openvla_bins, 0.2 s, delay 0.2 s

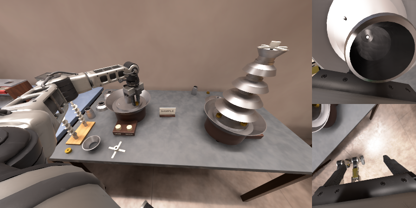R 445 138 169, 0 79 61, 85 32 -41, 110. L -123 -9 641, 0 79 62, 62 -49 62, 24. Base. Head 31 38. Camera 520, 0 -79 -61

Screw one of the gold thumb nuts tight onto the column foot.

128 128 128 128 128 128 255 128 128 128 129 155 148 0 128 128 128 128 128
